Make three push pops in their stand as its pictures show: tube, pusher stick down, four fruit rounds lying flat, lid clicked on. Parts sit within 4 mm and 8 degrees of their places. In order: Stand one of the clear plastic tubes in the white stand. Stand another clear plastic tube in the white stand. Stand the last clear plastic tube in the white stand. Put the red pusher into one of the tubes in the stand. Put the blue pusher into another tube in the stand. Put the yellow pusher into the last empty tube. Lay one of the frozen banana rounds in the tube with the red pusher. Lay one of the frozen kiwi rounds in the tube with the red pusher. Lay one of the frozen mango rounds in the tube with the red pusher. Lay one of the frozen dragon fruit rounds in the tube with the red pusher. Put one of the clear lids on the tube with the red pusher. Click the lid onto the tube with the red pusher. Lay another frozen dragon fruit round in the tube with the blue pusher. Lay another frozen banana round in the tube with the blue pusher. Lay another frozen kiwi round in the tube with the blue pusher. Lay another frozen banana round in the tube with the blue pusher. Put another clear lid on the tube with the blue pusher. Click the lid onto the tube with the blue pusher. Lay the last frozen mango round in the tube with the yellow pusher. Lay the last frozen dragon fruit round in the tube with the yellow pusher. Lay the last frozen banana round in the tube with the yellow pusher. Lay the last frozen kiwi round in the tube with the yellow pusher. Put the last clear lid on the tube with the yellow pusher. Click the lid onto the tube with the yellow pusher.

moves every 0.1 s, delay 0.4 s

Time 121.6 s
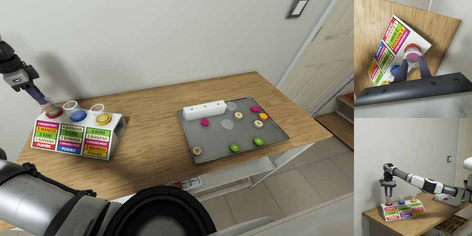C549 R375592353500600500439500579028e412555272 E485549

R543485500500510500500
R553492500500514500500
R557497500499516500500
R559501501499517499500
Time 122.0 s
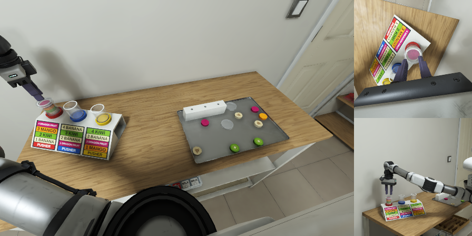C549 R377587353500600500440500580028e413553272 E485549

R559503501500517499500
R559505500500516499500
R559505500500516499500
R559506500500517499500
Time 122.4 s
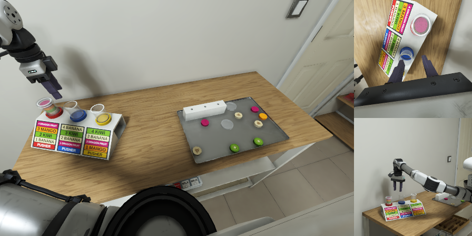C549 R399584352499600500457500590046e412550266 E485549

R559507500500517499500
R558508500499517500500
R558508501499517500500
R558508501500516499500
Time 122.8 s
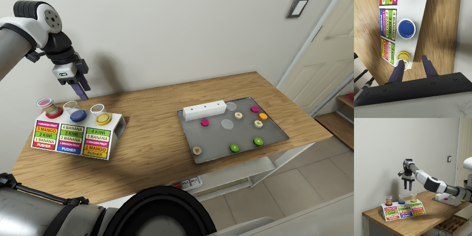C549 R423585351500600500480500598046e411550264 E485549

R558509501500516499500
R558510500500516499500
R558510500500517500500
R557510500500517500500
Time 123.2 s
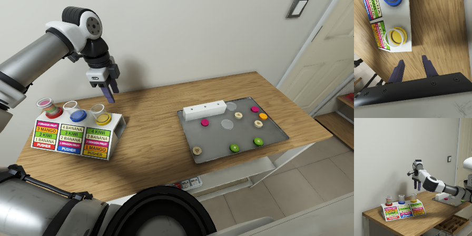C549 R448588351499600500504500600046e412551268 E485549

R557511500500516500500
R557512500500516499500
R556512501500516499500
R556513501500517499500
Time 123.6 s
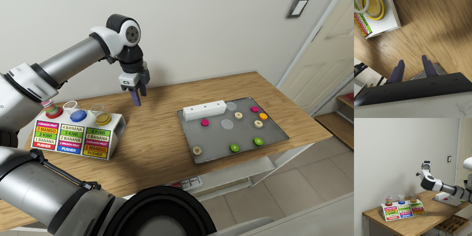C549 R469592350500600500525500597046e415551278 E485549

R557514500500517500500
R556515500500516500500
R556516501500516500500
R554518501500516499500
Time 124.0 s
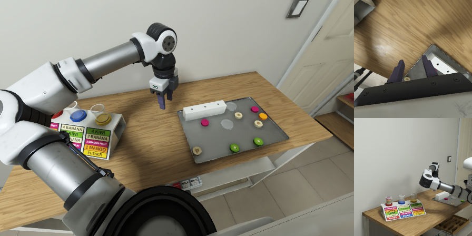C549 R495597349500600500550500587046e423552293 E485549

R552522500500516499500
R541530500500512500500
R528536500500507500500
R514534501
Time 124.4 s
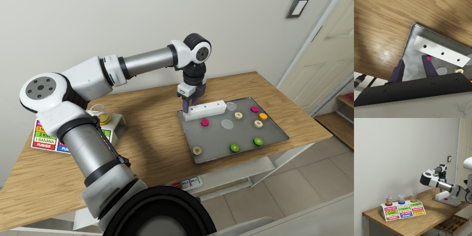C549 R519604349499600500569501572046e435553308 E485549

R505526500
R500514500
hold
hold
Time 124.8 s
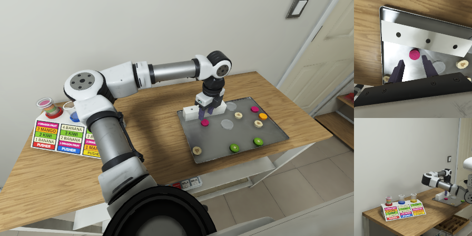C549 R534617348499600499579501561046e447558320 E485549

hold
R500505500500501500497
R500509500
R500511500500500500500
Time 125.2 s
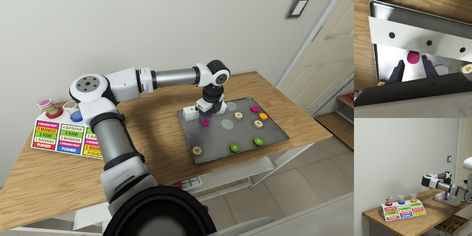C549 R535622348500600500579500561046e448561321 E485549

R500510500500500500497
hold
R500502500500500500497
hold
R500500500500500500497
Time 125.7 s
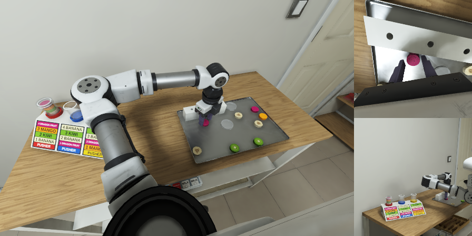C549 R535624348500600500579500561043e448563321 E485549

hold
R500500500500500500497
hold
R500500500501500500497
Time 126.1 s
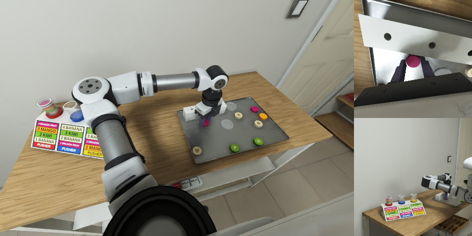C549 R535626348500600500579500561037e448564321 E485549

hold
hold
R500489500
R499478500
R491465500
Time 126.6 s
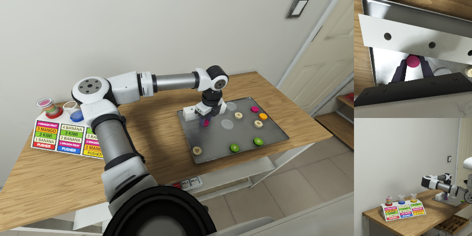C549 R535626348500600500579500561035e448563321 E485549

R480459499499500500500
R467460498
R458466497
R451472497
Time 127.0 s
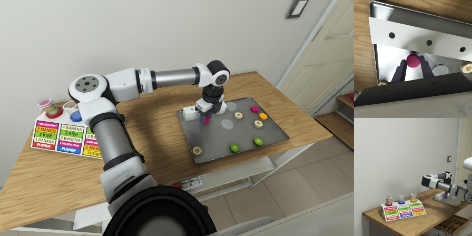C549 R534620348500600500579500561035e447561321 E485549

R449475498
R448479498
R447481498
R445483498
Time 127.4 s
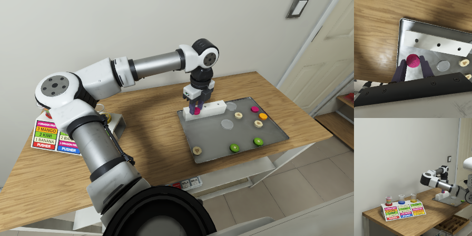C549 R520605348500600500579500561035e438555312 E485549

R445484498e478495462
R445486498e482487459
R445487498e485490462
R445488498
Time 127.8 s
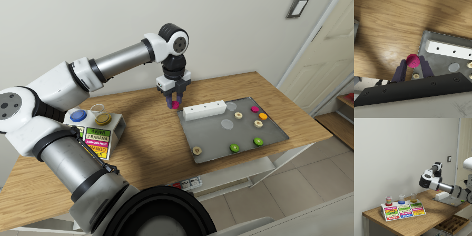C549 R498596348501600500579500561035e425554298 E485549

R445490498
R444491498e492491467
R444491497e495487469
R444491497e495495475
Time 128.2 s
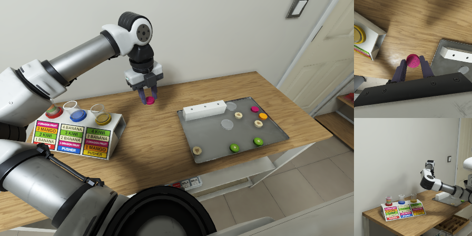C549 R475590348501600500579500561035e417551282 E485549

R444494498
R443496499
R444496498e499495485
R444498497e501490485
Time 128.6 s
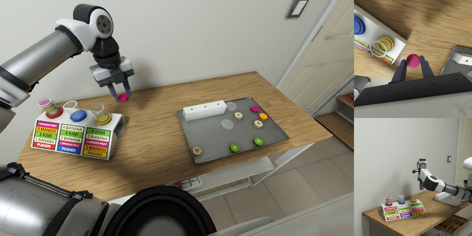C549 R451586347501600500579499561035e413549269 E485549

R444499498e501494490
R445504498
R451508498
R465512499
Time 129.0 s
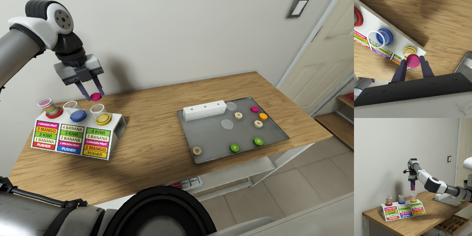C549 R430584347501600500579499561035e411550262 E485549

R479513500
R491509500
hold
hold
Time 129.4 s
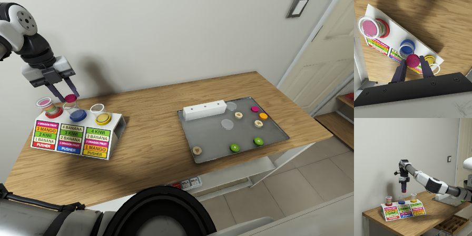C549 R406586347501600500579499561035e410550259 E485549

hold
hold
hold
R500504501
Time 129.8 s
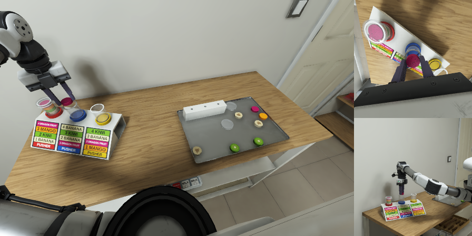C549 R402589347501600500579500561035e410552259 E485549

R499509501
R499511501
R500509500500500500511
hold
R500501500
hold
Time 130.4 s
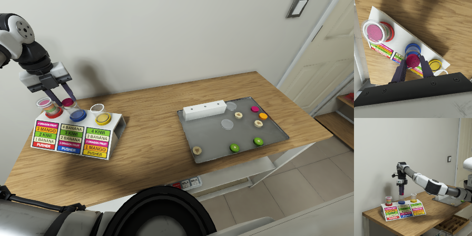C549 R402590347500600500579500561035e409553259 E485549

hold
hold
hold
hold
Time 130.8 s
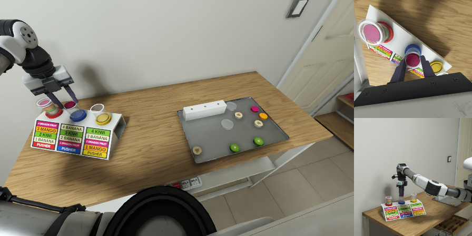C549 R402593347500600500579500561045e409554258 E485549

hold
R501490500
R506481499500499500500
R522481494500495501500
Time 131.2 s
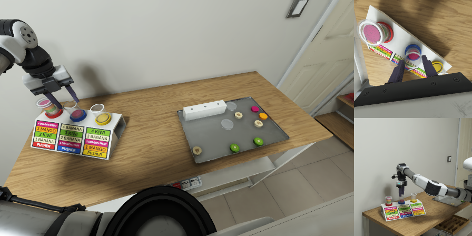C549 R402593347500600500579500561046e409554258 E485549

R539488490500492500500
R550495488500489500500
R553501487500487500500
R554506486500486500500
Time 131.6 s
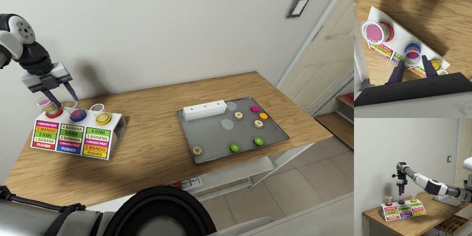C549 R403589347501600500579500561046e410552259 E485549

R554508486500487499500e503490492
R555509487500487499500
R555511487500486499500
R554512487500486499500
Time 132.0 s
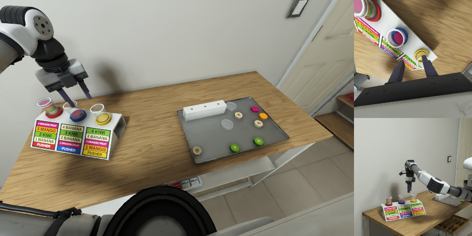C549 R421586342499600500569500572046e410549254 E485549

R553513487500487499500e501499508
R554514487500487499500e499505515
R554515487500486499500e500504518
R553515487500486499500e500507524
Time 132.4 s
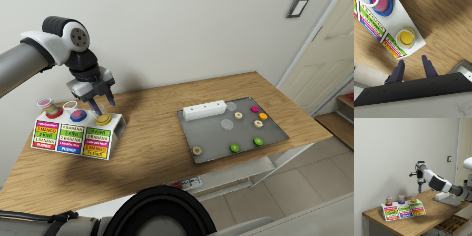C549 R444590335499600500554500584046e412545251 E485549

R552515487500487499500e502506528
R552516487500487499500e503510535
R552517487500486499500e508503537
R552518488500486499500e510504541
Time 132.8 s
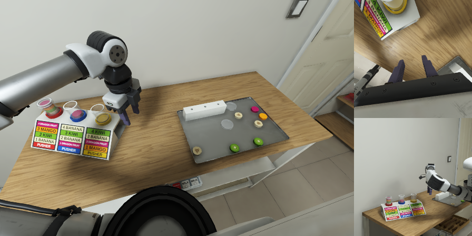C549 R466596329499600500536500593046e412544256 E485549

R551519488500487499500e514505545
R551521488500487499500e519502547
R549522488500486499500e524506550
R546524488500487500500e526506549
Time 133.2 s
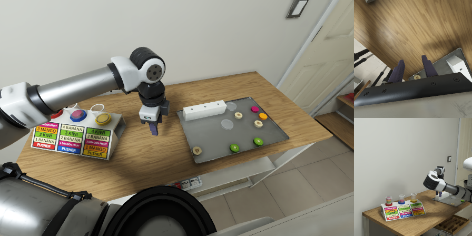C549 R488602323500600500518500598046e414547270 E485549

R541526490500488499500
R529523493500492499500
R516518496
R507511498
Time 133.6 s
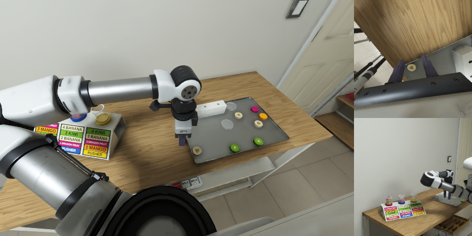C549 R509611317500600500499500600046e422548290 E485549

hold
hold
hold
R499505499500500500497
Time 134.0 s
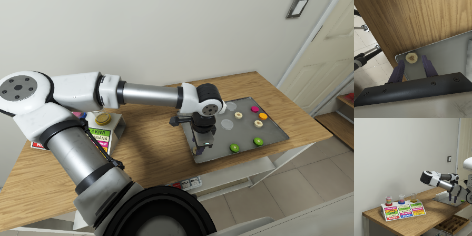C549 R521620313500600500487500599046e432549303 E485549

R499509498
R499511498
R500510500501500500497
R500506500
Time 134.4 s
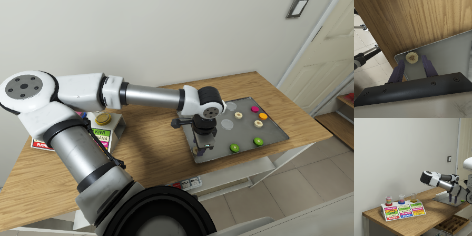C549 R522621313500600500487500599046e432549304 E485549

R500502500500500500497
hold
R500500500500500500497
hold
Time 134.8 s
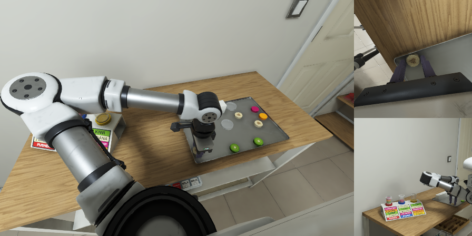C549 R521625313500600500487500599040e432550304 E485549

R500500500500500500497
hold
R500500500500500500497
hold
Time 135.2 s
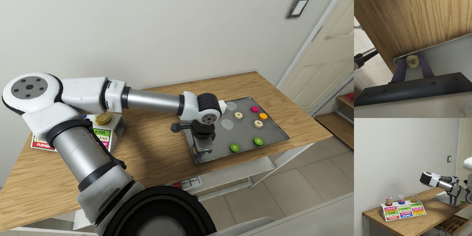C549 R521626312500600500487500599035e432550304 E485549

R500498500
R500489500
R498479501
R487470503
R473465507
R460467510
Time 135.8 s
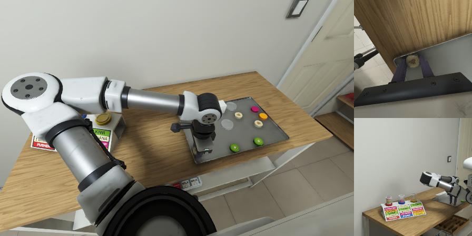C549 R521625312500600500487500599035e432550304 E485549

R453473511
R450477512
R449479513
R448481514
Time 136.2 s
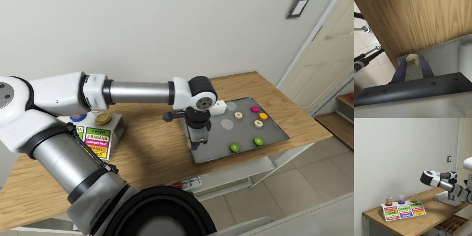C549 R514612315500600501487500599035e427547296 E485549

R447482513
R447483513
R447484514
R447485514e497492470
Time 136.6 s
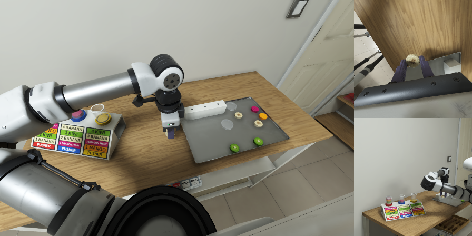C549 R493603321501600501487500599035e415551278 E485549

R447486514e500487474
R446486513
R446488514e501493485
R446489514e504486487
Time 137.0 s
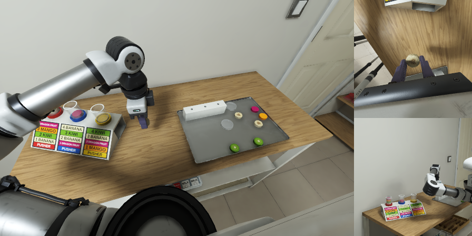C549 R472596327501600500487500599035e410556264 E485549

R446488514
R446489514500499501500
R446491515
R446493515500500501500
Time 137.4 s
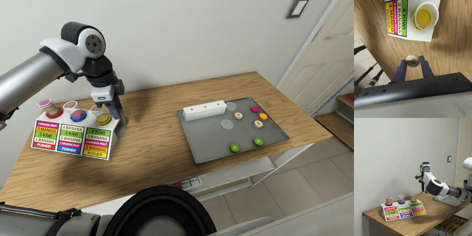C549 R452591333501600500487500599035e409552254 E485549

R446495514
R448499514
R452503513
R465509510
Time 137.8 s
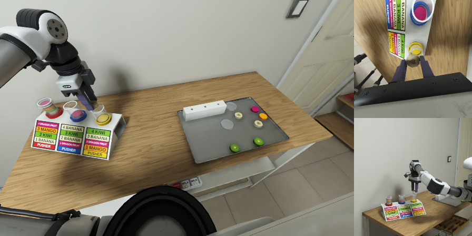C549 R429587339501600500486500599035e410550253 E485549

R479512507
R492509504
hold
hold
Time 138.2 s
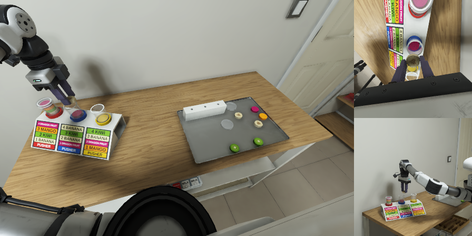C549 R406586346501600500487500599035e410552257 E485549

R500500500
R500501500
R500504500
R500508500
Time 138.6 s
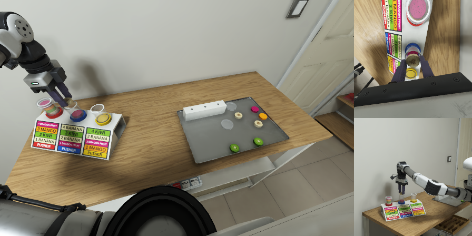C549 R402589347500600500487500599035e409554259 E485549

R500510500
R500509500500500500511
R500505500
hold
R500500500
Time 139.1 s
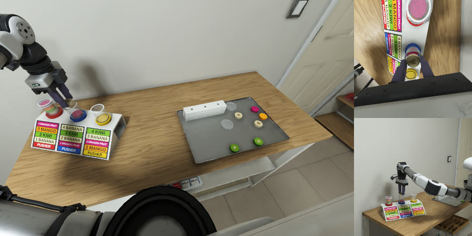C549 R402591347500600500487500599035e409555259 E485549

hold
hold
R502490500
R506481499
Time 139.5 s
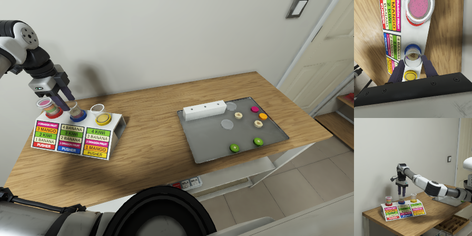C549 R402593347500600500487500599046e409556258 E485549

R522481496500504500500
R540487493500508500500
R550494491500511500500
R554499491500513500500
R555503491499513500500
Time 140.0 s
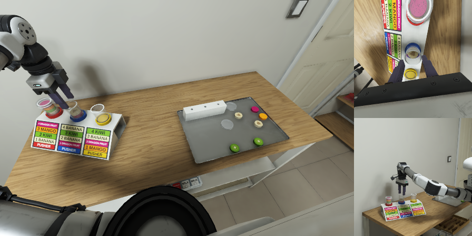C549 R403589347500600500487500599046e409554259 E485549

R555505491499513499500
R555506491500513499500
R555508490500513499500
R555508491500513499500
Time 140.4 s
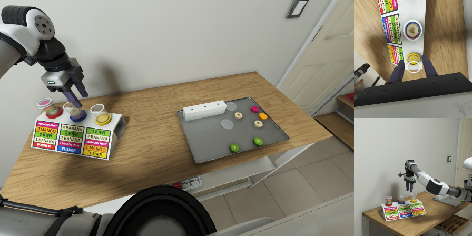C549 R419586343500600501499499600046e409552256 E485549

R555508491499514499500
R554509491499514500500
R554510491500513500500
R554510491500513499500e507495523
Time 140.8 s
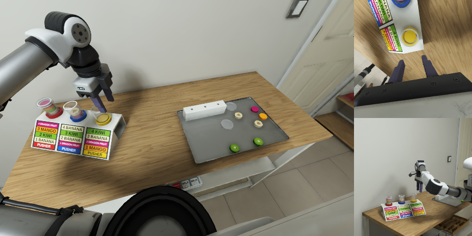C549 R445588338500600500520500598046e410552257 E485549

R554510490500513499500
R554511491500513499500
R554512491500513499500
R554512491500513500500
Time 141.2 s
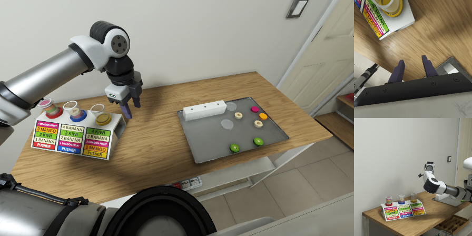C549 R467592334499600500538500592046e411552265 E485549

R554512491500513500500
R554513491500513499500
R553514491500513499500
R553514491500513500500
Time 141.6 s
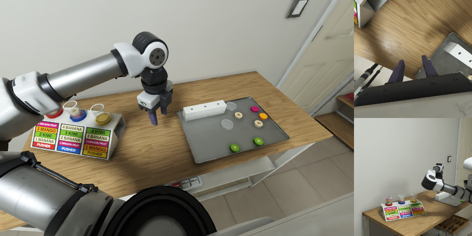C549 R487596330500600500553500585046e416549277 E485549

R553514491500513500500e537511551
R553515491500513499500e539517550
R552516491500513499500
R552517491500513499500
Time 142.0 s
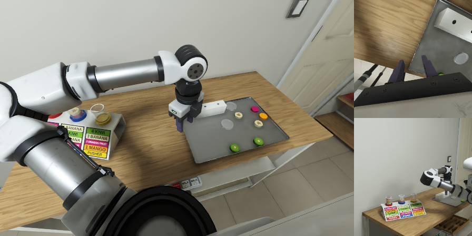C549 R512602324500600500570500571046e426547295 E485549

R551518491500513499500
R548521492500512500500
R543522493500511500500
R531521495500508499500
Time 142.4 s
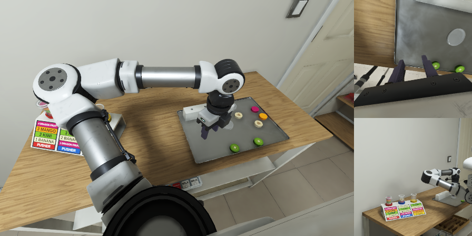C549 R534608320500600500582500557046e443550314 E485549

R518517497
R507510499
hold
hold
